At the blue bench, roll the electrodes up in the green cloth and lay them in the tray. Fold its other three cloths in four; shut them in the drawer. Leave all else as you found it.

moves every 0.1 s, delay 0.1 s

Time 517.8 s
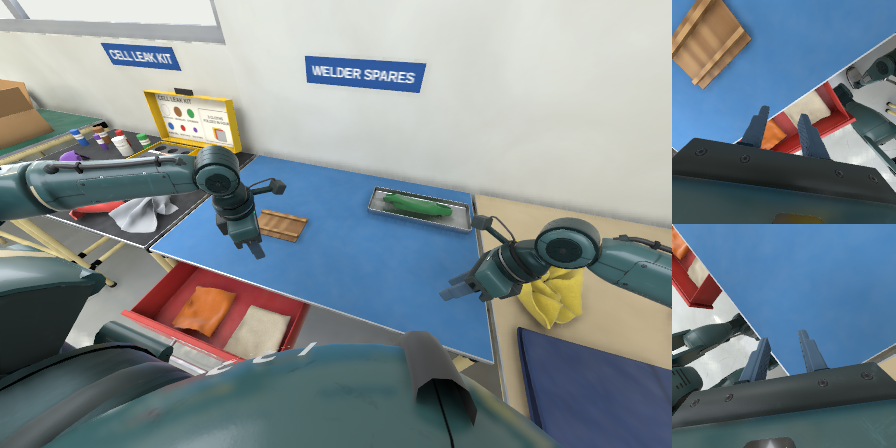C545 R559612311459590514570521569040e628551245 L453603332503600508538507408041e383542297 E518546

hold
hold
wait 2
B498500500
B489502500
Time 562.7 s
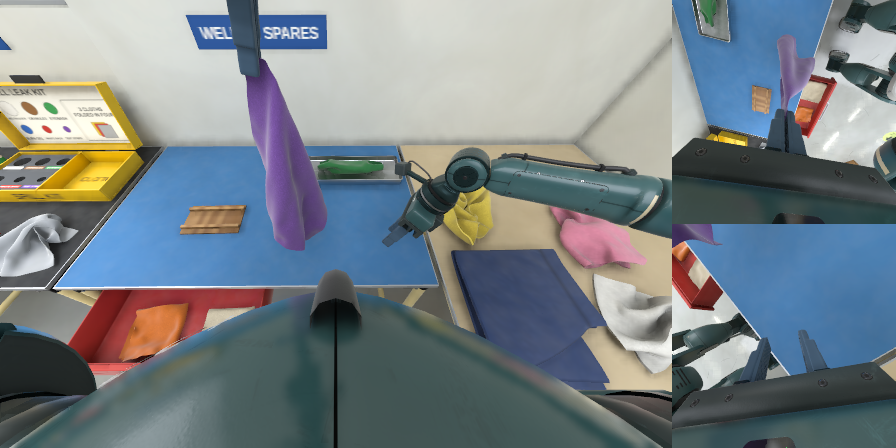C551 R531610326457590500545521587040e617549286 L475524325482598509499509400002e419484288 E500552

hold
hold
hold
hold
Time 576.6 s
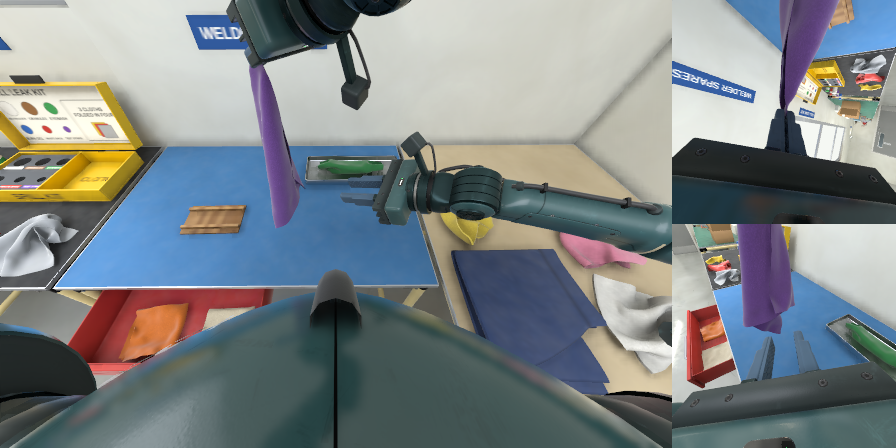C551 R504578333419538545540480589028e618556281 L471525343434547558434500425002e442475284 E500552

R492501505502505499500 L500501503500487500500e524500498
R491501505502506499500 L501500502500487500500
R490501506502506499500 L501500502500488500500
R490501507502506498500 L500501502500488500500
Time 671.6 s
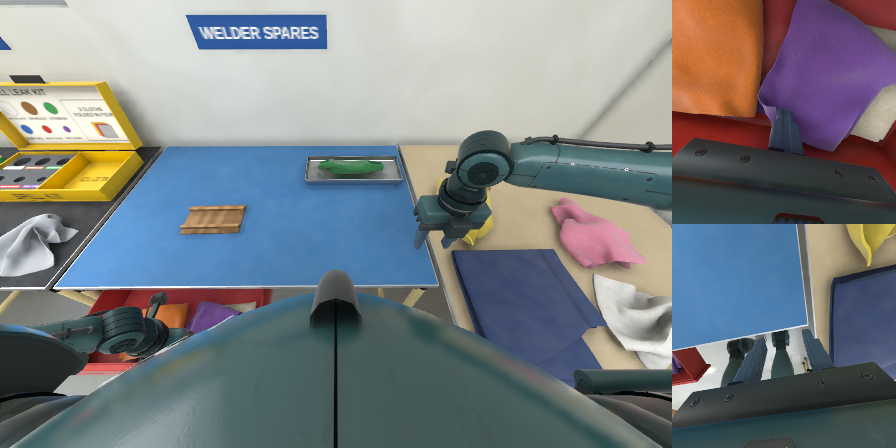C551 R551603317500600500600500504050e618539285 L403663275500600500600500501000e367551244 E500552

L494492501
L498487504
L498484505
L499483507501500500500
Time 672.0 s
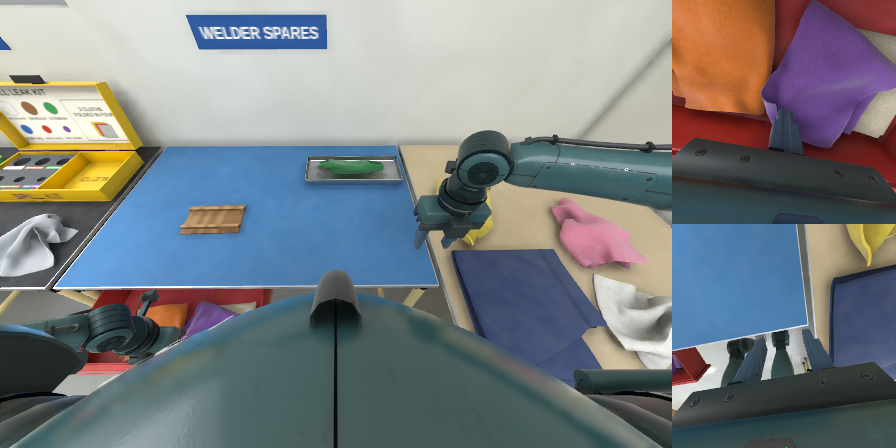C551 R551603317500600500600500504050e618539285 L401658276500600500600500501000e366546242 E500552

L500483509502500500500
L503484510502500500500
L504485511502500500500
L505486511502500500500
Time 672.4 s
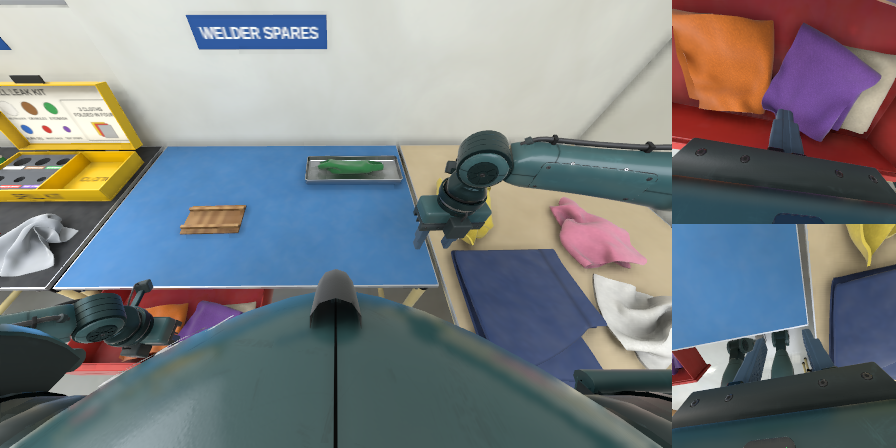C551 R551603317500600500600500504050e618539285 L401651279500600503600500501000e366543240 E500552

L505489510
L504492508501500500500
L504494507
L502497504
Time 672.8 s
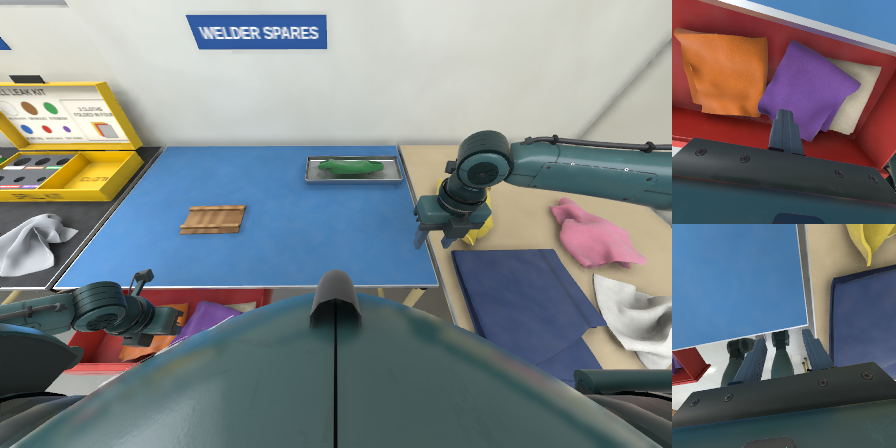C551 R551603317500600500600500504050e618539285 L403647283500600505600500501000e365542240 E500552

hold
hold
hold
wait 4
L505503497
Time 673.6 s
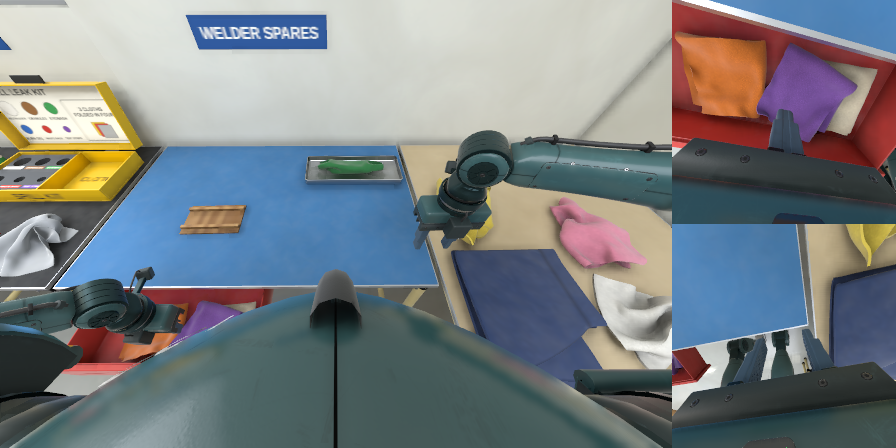C551 R551603317500600500600500504050e618539285 L404647284500600505600500501000e365542240 E500552

L510505495499500500500
L514509493498500500500
L517512492498500500500
L517514491498500500500
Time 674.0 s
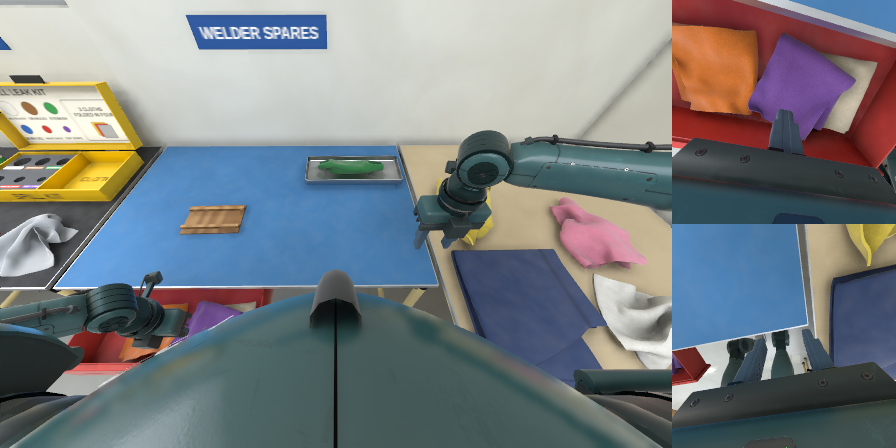C551 R551603317500600500600500504050e618539285 L409650281500600503600500501000e366546243 E500552

L516515491498500500500
L514517491498500500500
L512517492e504514510
L509517494
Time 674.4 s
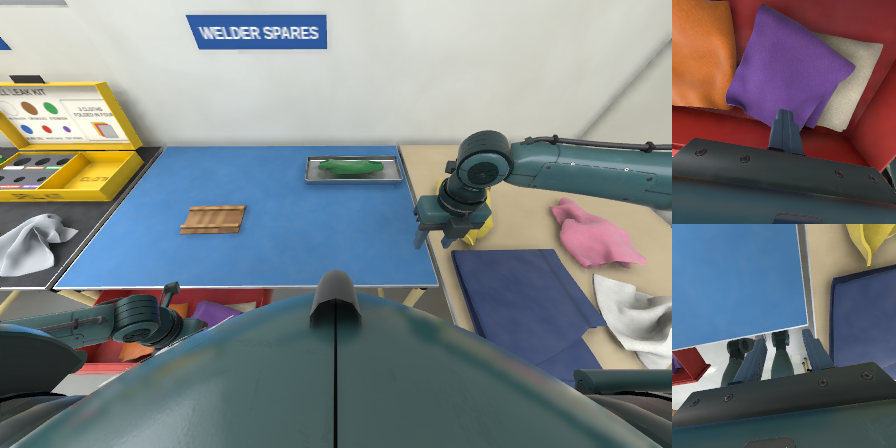C551 R551603317500600500600500504050e618539285 L415657277500600500600500501000e368553247 E500552

L507516497500500500500
L505513497
L504509499
L504505501
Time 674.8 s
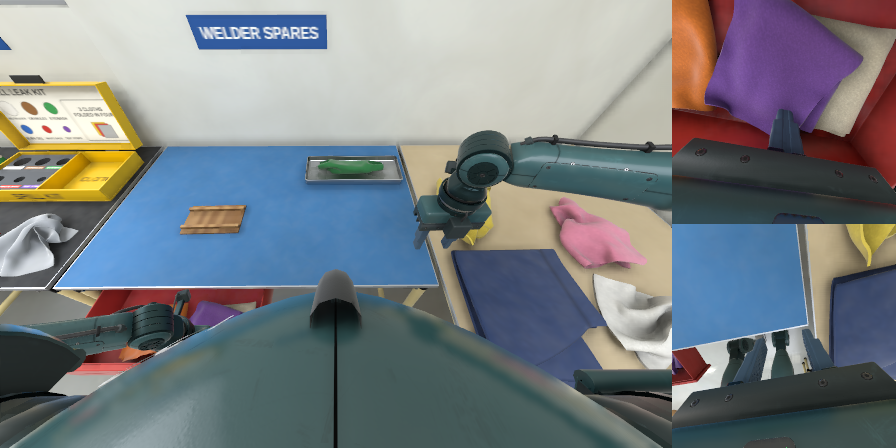C551 R551603317500600500600500504050e619539285 L418663276500600500600500501000e369557249 E500552

L506501502
L508499502
L508500502
L508500502
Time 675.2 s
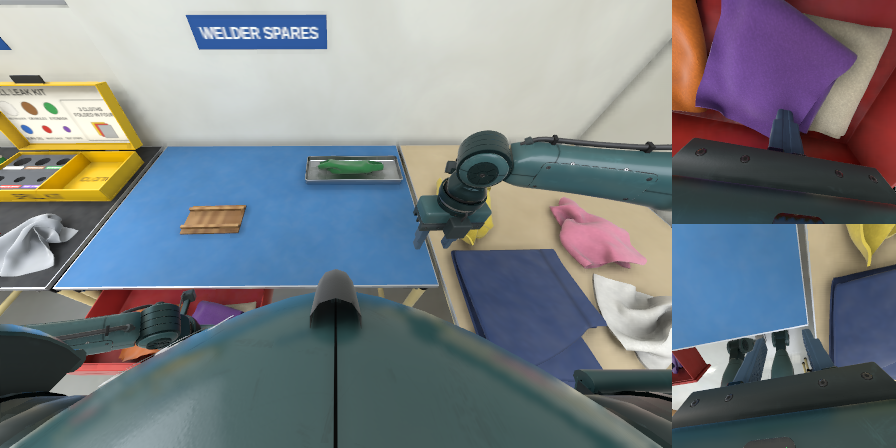C551 R551603317500600500600500504050e618539285 L420663277500600500600500501000e370559250 E500552

L508500502
L508500502
L507500503
L504500502
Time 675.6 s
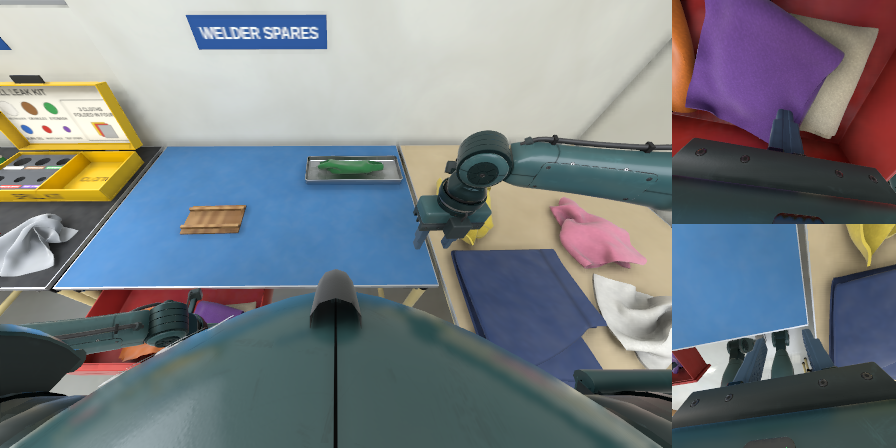C551 R551603317500600500600500504050e618539285 L424663278500600500600500501000e371562251 E500552

hold
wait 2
L500495500
L500489501
L497482503501500500500
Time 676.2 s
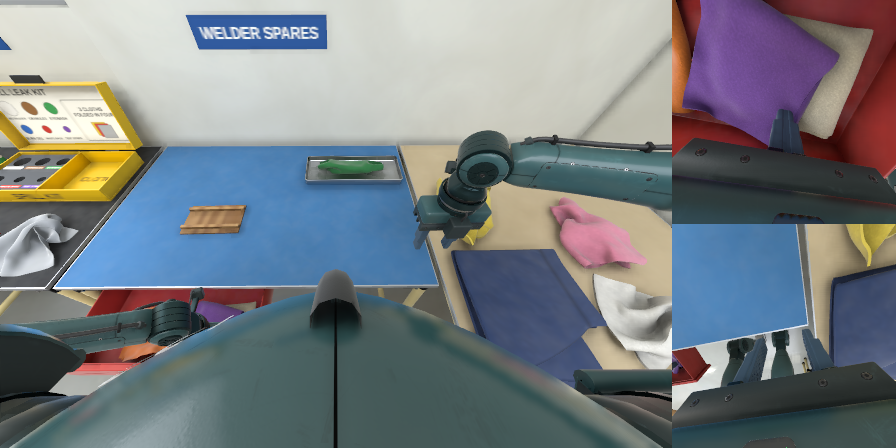C551 R551603317500600500600500504050e618539285 L424663278500600500600500501000e371562252 E500552

L494479504
L490479504502500500500
L486480504502500500500
L484481505502500500500
